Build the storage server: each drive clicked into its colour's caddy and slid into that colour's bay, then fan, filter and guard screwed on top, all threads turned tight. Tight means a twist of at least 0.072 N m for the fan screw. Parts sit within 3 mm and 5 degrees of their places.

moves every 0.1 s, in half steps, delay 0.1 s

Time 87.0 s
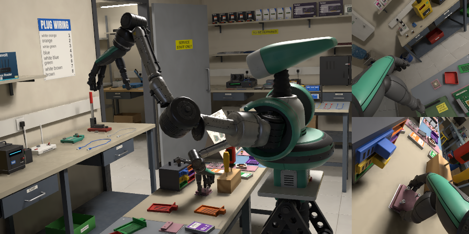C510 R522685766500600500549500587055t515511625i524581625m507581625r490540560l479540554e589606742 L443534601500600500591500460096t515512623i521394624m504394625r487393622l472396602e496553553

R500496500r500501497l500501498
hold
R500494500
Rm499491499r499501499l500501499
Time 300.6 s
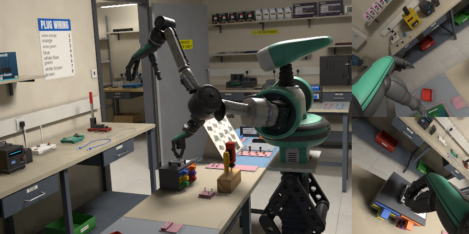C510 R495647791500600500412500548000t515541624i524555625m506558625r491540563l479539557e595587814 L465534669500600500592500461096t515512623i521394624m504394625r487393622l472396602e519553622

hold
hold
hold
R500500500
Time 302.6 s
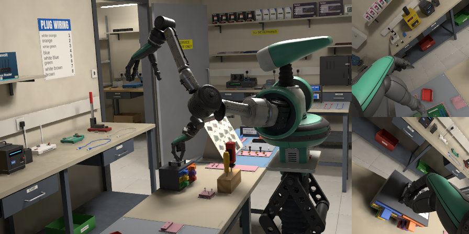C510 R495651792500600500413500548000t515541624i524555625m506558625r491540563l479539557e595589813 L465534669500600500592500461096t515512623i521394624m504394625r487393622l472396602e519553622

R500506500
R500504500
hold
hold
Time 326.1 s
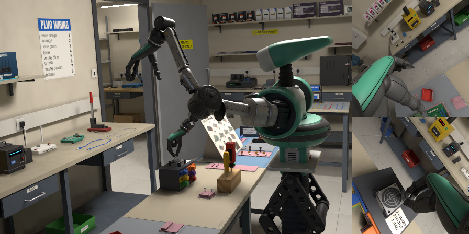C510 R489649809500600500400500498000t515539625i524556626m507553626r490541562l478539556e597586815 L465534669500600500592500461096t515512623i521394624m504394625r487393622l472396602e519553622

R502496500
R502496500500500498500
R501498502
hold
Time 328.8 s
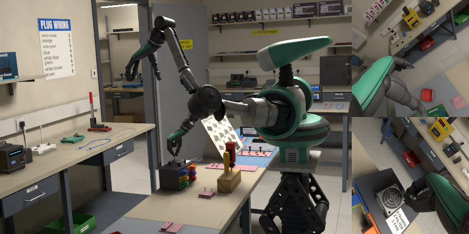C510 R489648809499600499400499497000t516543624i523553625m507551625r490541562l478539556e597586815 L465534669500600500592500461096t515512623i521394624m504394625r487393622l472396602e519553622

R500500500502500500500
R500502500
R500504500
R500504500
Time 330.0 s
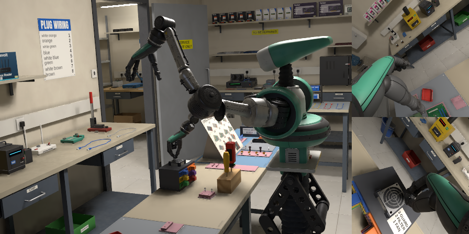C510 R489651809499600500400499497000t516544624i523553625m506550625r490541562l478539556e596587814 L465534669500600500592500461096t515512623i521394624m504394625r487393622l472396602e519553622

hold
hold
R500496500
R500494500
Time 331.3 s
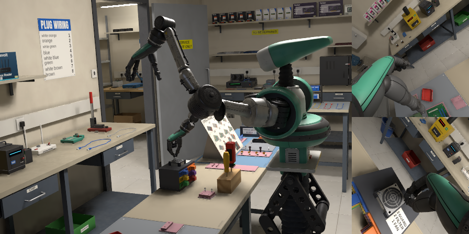C510 R489650809499600500400499497000t516544624i523553625m506550625r490541562l478539556e597586815 L465534669500600500592500461096t515512623i521394624m504394625r487393622l472396602e519553622

hold
Ri500501500
hold
Ri500501500
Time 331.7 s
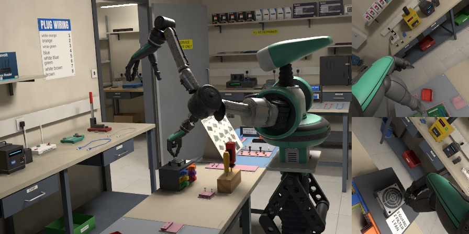C510 R489650809499600500400499497000t516544624i523554625m507551625r490541562l478539556e597586815 L465534669500600500592500461096t515512623i521394624m504394625r487393622l472396602e519553622

Ri500501500
Ri500501500
hold
hold
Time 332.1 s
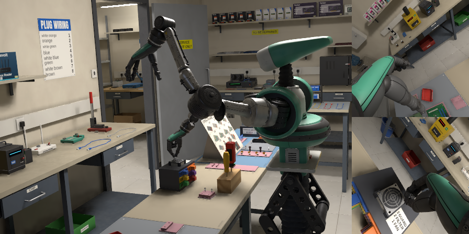C510 R489650809499600500400499497000t516543624i524556625m507551625r490541562l478539556e597586815 L465534669500600500592500461096t515512623i521394624m504394625r487393622l472396602e519553622

hold
hold
R500494500
R500490500
R500488500
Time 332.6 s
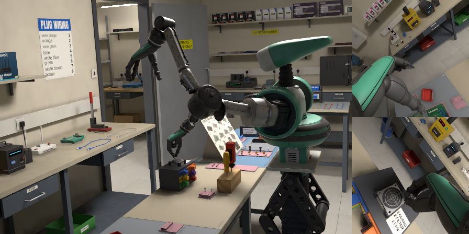C510 R489649809499600500400499497000t516543624i524556625m507551625r490541562l478539556e597586815 L465534669500600500592500461096t515512623i521394624m504394625r487393622l472396602e519553622

R500490498
R500488500
R500488500
R502490500
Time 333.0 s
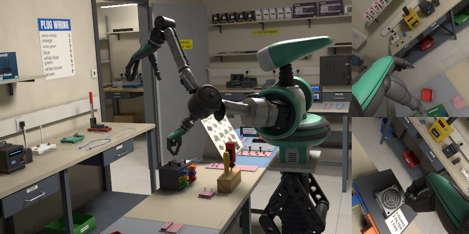C510 R489647809499600500400499497000t516543624i524556625m507551625r490541562l478539556e597585815 L465534669500600500592500461096t515512623i521394624m504394625r487393622l472396602e519553622

R502490500
hold
hold
hold
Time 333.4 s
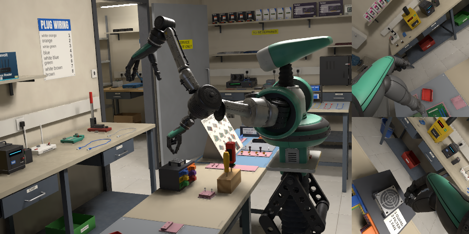C510 R489645809499600500400499497000t516543624i524556625m507551625r490541562l478539556e597585815 L466534669500600500592500461096t515512623i521394624m504394625r487393622l472396602e519553622

R502508499
R506514499
R510516500
R508512500
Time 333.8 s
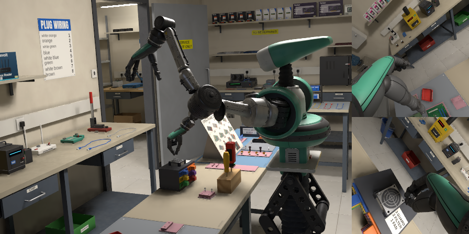C510 R490647809499600500400499497000t516543624i524556625m507551625r490541562l478539556e598586816 L465534669500600500592500461096t515512623i521394624m504394625r487393622l472396602e519553622

R504508499
R502502500
hold
hold
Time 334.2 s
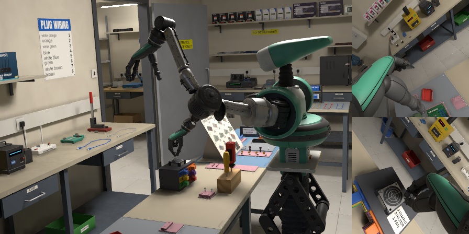C510 R491648809499600500400499497000t516543624i524556625m507551625r490541562l478539556e599586816 L465534669500600500592500461096t515512623i521394624m504394625r487393622l472396602e519553622

Ri500501500
hold
hold
Ri500501500
hold
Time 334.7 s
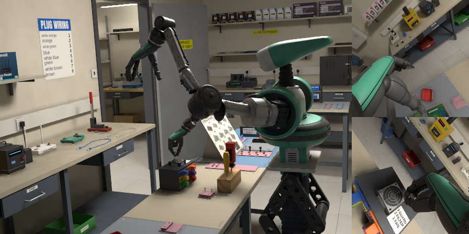C510 R491648809499600500400499497000t516543624i524557625m507551625r490541562l478539556e599586816 L465534669500600500592500461096t515512623i521394624m504394625r487393622l472396602e519553622

Ri500501500
Ri500501500
hold
Ri500501500
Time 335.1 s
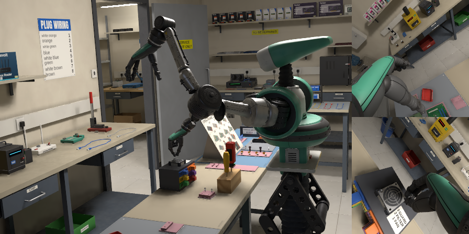C510 R491648809499600500400499497000t516543624i524558625m507551625r490541562l478539556e599586816 L465534669500600500592500461096t515512623i521394624m504394625r487393622l472396602e519553622

hold
Ri500501500
hold
hold
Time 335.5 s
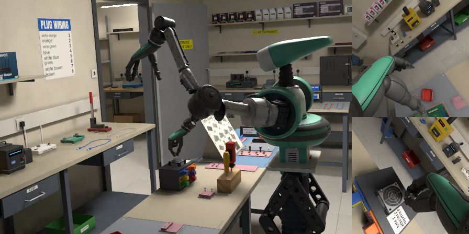C510 R491648809499600500400499497000t516543624i524559625m507551625r490541562l478539556e599586816 L465534669500600500592500461096t515512623i521394624m504394625r487393622l472396602e519553622

hold
hold
R498494500
R498490500i499499500
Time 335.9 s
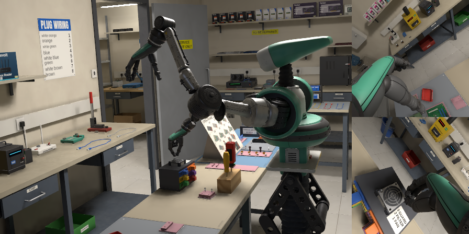C510 R491648809499600500400499497000t516543624i524559625m507551625r490541562l478539556e599586816 L465534669500600500592500461096t515512623i521394624m504394625r487393622l472396602e519553622

R496486501
R496486501
R496488499
R498490500i500500501
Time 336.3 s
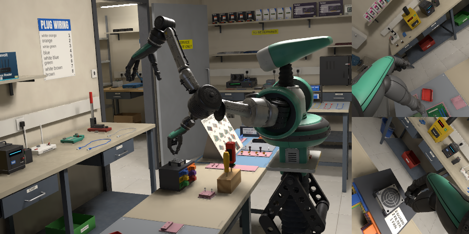C510 R490645809499600500400499497000t516543624i523559625m507551625r490541562l478539556e598585816 L465534669500600500592500461096t515512623i521394624m504394625r487393622l472396602e519553622

R498492500i500500501
hold
Ri500501500
hold
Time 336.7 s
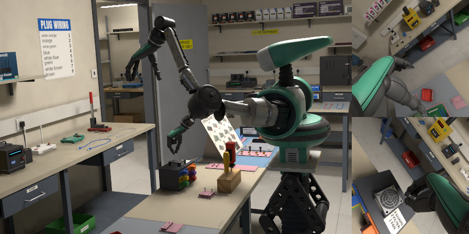C510 R490645809499600500400499497000t516543624i523559626m507551625r490541562l478539556e598585815 L465534669500600500592500461096t515512623i521394624m504394625r487393622l472396602e519553622

Ri499499500m500501500
Ri499499500
hold
Ri499499500m500501500
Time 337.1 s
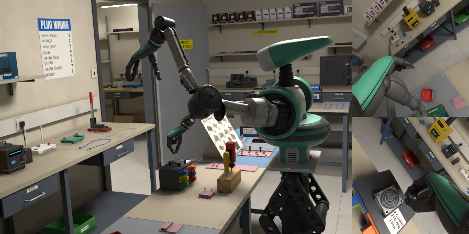C510 R490645809499600500400499497000t516543624i522559626m507552625r490541562l478539556e598585815 L465534669500600500592500461096t515512623i521394624m504394625r487393622l472396602e519553622

hold
Rm500501500
Ri499498500
Rm500501500
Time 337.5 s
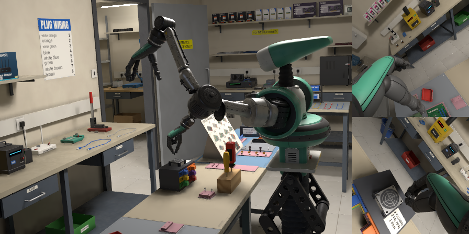C510 R490645809499600500400499497000t516544624i521559626m506553625r490541562l478539556e598585815 L465534669500600500592500461096t515512623i521394624m504394625r487393622l472396602e519553622

Ri500498499
hold
Rm500501500
hold
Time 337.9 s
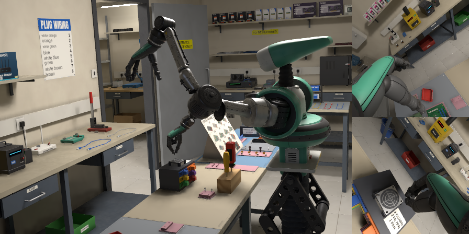C510 R490645809499600500400499497000t516543624i521558626m506553625r490541562l478539556e598585815 L465534669500600500592500461096t515512623i521394624m504394625r487393622l472396602e519553622

Rm500501500
R502500500
R504504509
R506508520
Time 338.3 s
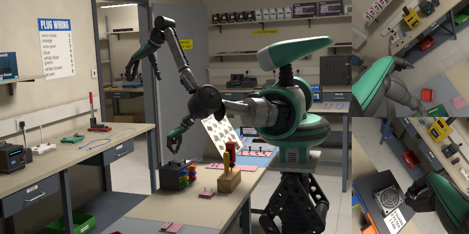C510 R490645810499600500400499497000t516543624i521558626m506554625r490541562l478539556e598585816 L465534669500600500592500461096t515512623i521394624m504394625r487393622l472396602e519553622

R507514532
R508518537
R506526528
R504530517
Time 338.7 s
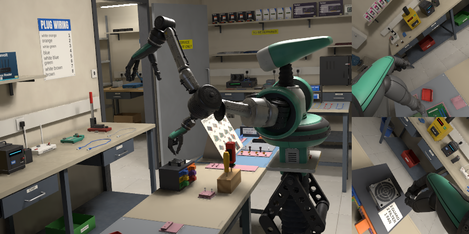C510 R491649816499600500400499497000t516543624i521558626m506554625r490541562l478539556e599587816 L466534669500600500592500461096t515512623i521394624m504394625r487393622l472396602e519553622

R503528507e497506497
R500520500e494498499
R500514500e494500499
R500510500e500506498
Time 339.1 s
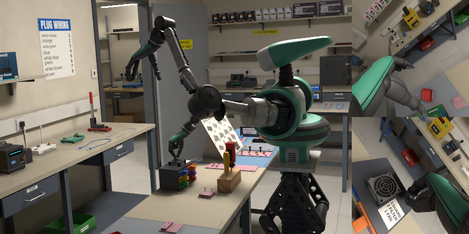C510 R491654817499600500400499497000t516543624i521558626m506554625r490541562l478539556e598587815 L465534669500600500592500461096t515512623i521394624m504394625r487393622l472396602e519553622

R500506500
R500504500
hold
R502502500
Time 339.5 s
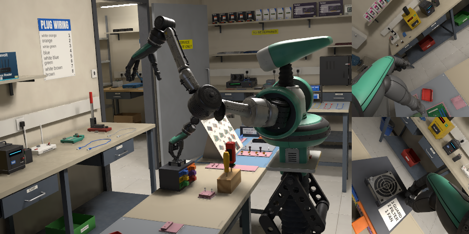C510 R491655817499600500400499497000t516543624i521558626m506554625r490541562l478539556e598588815 L465534669500600500592500461096t515512623i521394624m504394625r487393622l472396602e519553622

R503502503
hold
R505500505
R505500505
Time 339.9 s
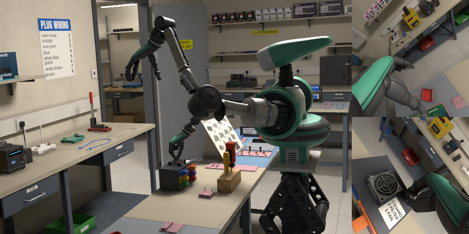C510 R492655818499600500400499497000t516544624i521558626m506554625r490541562l478539556e598588815 L465534669500600500592500461096t515512623i521394624m504394625r487393622l472396602e519553622

R505500505
hold
R502500500
hold
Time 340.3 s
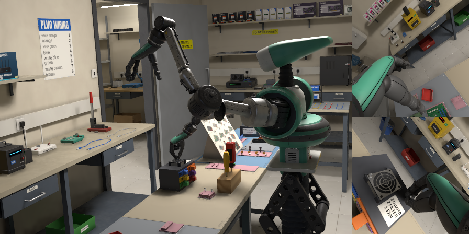C510 R492655819499600500400499497000t516544624i521558626m506554625r490541562l478539556e599588815 L466534669500600500592500461096t515512623i521394624m504394625r487393622l472396602e519553622

hold
R500486500
R498472500
R496462493
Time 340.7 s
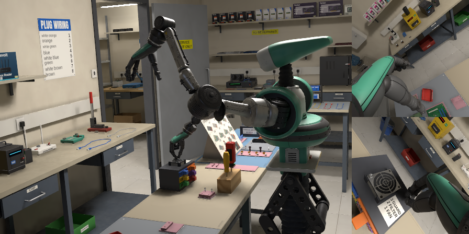C510 R492653819499600500400499497000t516544624i521558626m506554625r490541562l478539556e599588816 L465534669500600500592500461096t515512623i521394624m504394625r487393622l472396602e519553622

R492460482
R485472466
R478490454
R474500445
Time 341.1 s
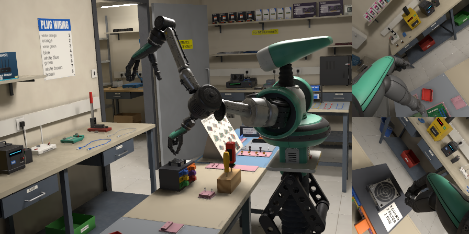C510 R490647812499600500400499497000t516544624i521558626m506554625r490541562l478539556e597586815 L466534669500600500592500461096t515512623i521394624m504394625r487393622l472396602e519553622

R474500445e472494487
R474498445
R475498447
R479504450
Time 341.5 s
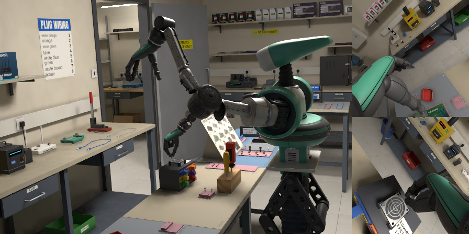C510 R484647801499600500400499497000t516544624i521558626m506554625r490541562l478539556e592585812 L465534669500600500592500461096t515512623i521394624m504394625r487393622l472396602e519553622

R482508461
R489516477
R496518491
R501512502
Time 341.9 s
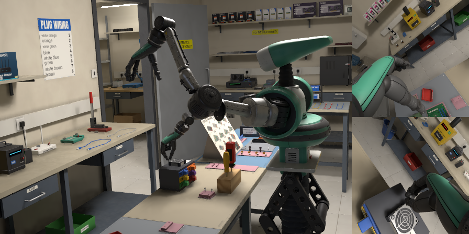C510 R481650795499600500400499497000t516544624i521558626m506554625r490541562l478539556e589587810 L465534669500600500592500461096t515512623i521394624m504394625r487393622l472396602e519553622

R504504507
R506500508
R505500505
R504498507
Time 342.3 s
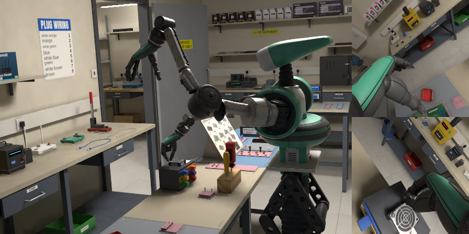C510 R482651796499600500400499497000t516544624i521558626m506554625r490541562l478539556e589587810 L466534669500600500592500461096t515512623i521394624m504394625r487393622l472396602e519553622

R503498507
R503500505
R501500502
R500498500
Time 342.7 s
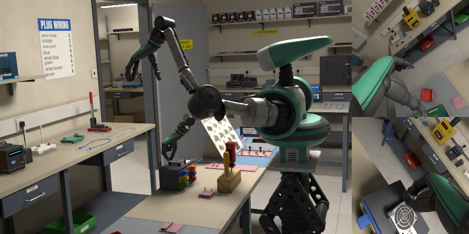C510 R483651797499600500400499497000t516543624i521558626m506554625r490541562l478539556e590587811 L465534669500600500592500461096t515512623i521394624m504394625r487393622l472396602e519553622

R497496495
R497490495
R499486498
R500482500
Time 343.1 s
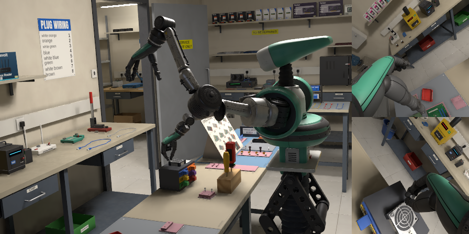C510 R482649796499600500400499497000t516543624i521558626m506554625r490541562l478539556e590587810 L465534669500600500592500461096t515512623i521394624m504394625r487393622l472396602e519553622

R501480502
R505482505
R505486505
R503492503
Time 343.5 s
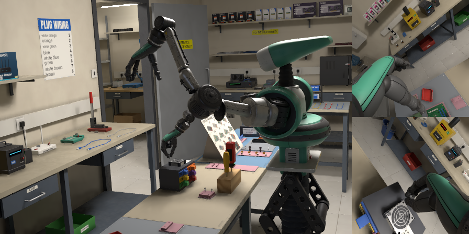C510 R483646797499600500400499497000t516543624i521558626m506554625r490541562l478539556e591586811 L465534669500600500592500461096t515512623i521394624m504394625r487393622l472396602e519553622

hold
hold
R506500510
R514500518501500502500
R521500525503500505500
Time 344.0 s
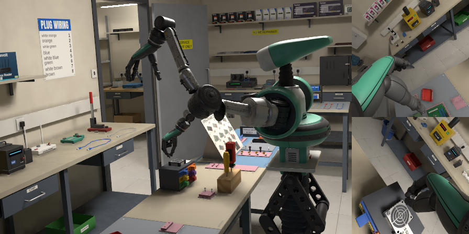C510 R484645799499600500400499497000t516543624i521558626m506554625r490541562l478539556e592585812 L465534669500600500592500461096t515512623i521394624m504394625r487393622l472396602e519553622

R524502528503500507500
R526502531503500507500e533494518
R526504529503500505500
R521506525503500505500
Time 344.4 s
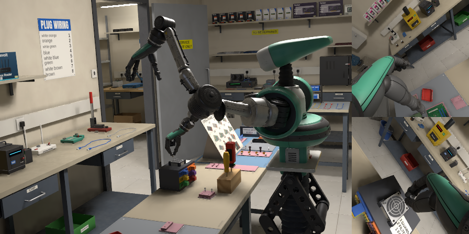C510 R488646805494600502400494497000t516543624i521558626m506554625r490541562l478539556e599585816 L466534669500600500592500461096t515512623i521394624m504394625r487393622l472396602e519553622

R518514521503500505500
R509516512
R503514505
R500508500
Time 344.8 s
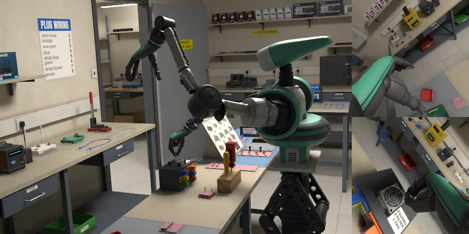C510 R491649809492600504400492497000t516543624i521558626m506554625r490541562l478539556e602586817 L466534669500600500592500461096t515512623i521394624m504394625r487393622l472396602e519553622

hold
hold
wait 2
R500502500
R498504501
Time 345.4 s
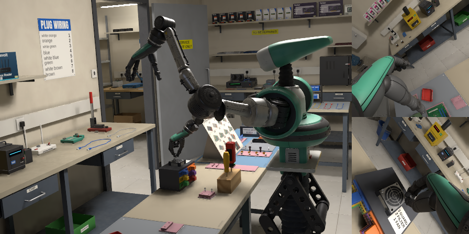C510 R491649808492600504400492497000t516543624i521558626m506554625r490541562l478539556e602586817 L466534669500600500592500461096t515512623i521394624m504394625r487393622l472396602e519553622

R498504501
R498502501
R498502501
R498502501
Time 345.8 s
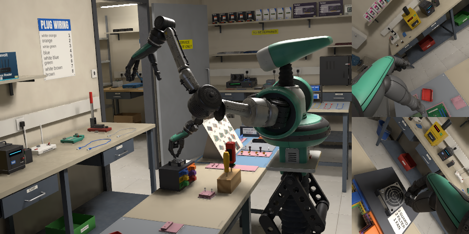C510 R491650809492600504400492497000t516543624i521558626m506554625r490541562l478539556e601586817 L465534669500600500592500461096t515512623i521394624m504394625r487393622l472396602e519553622

R500502502
R500502500
R500502500
R500502500
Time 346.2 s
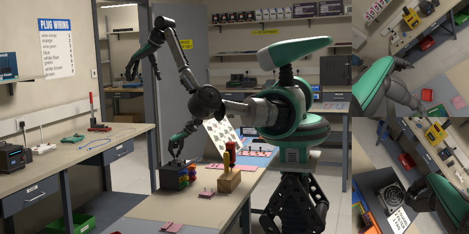C510 R490651809492600504400492497000t516543624i521558626m506554625r490541562l478539556e601587816 L466534669500600500592500461096t515512623i521394624m504394625r487393622l472396602e519553622

hold
hold
hold
hold
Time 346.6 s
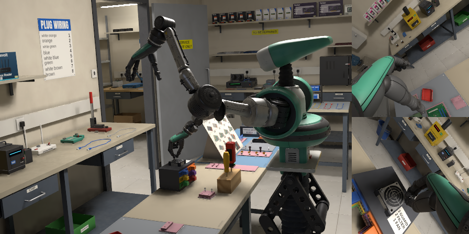C510 R490651809492600504400492497000t516543624i521558626m506554625r490541562l478539556e601587816 L465534669500600500592500461096t515512623i521394624m504394625r487393622l472396602e519553622

hold
hold
hold
R502500499
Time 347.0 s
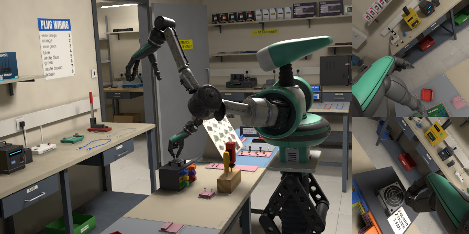C510 R490651809492600504400492497000t516543624i521558626m506554625r490541562l478539556e601587816 L465534669500600500592500461096t515512623i521394624m504394625r487393622l472396602e519553622

hold
hold
R502500500
hold
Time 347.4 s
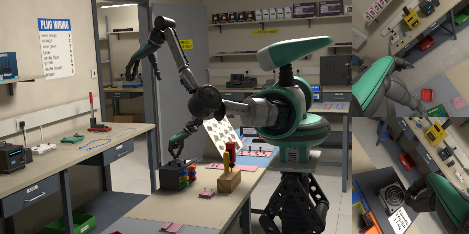C510 R491651809492600504400492497000t516543624i521558626m506554625r490541562l478539556e601587817 L465534669500600500592500461096t515512623i521394624m504394625r487393622l472396602e519553622

hold
R500500502
hold
R500500502
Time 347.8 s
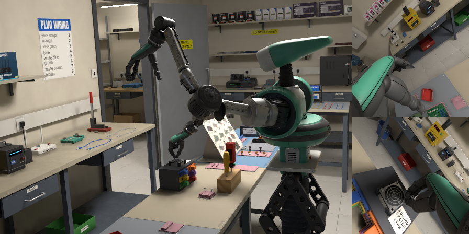C510 R491651809492600504400492497000t516543624i521558626m506554625r490541562l478539556e601587817 L465534669500600500592500461096t515512623i521394624m504394625r487393622l472396602e519553622

hold
R498500500
hold
R498500500
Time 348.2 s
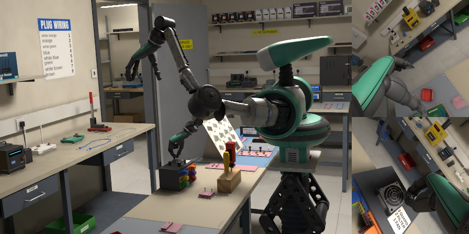C510 R490651809492600504400492497000t516543624i521558626m506554625r490541562l478539556e601587816 L465534669500600500592500461096t515512623i521394624m504394625r487393622l472396602e519553622

R499500498m500501500
hold
R501500496
Rm500501500
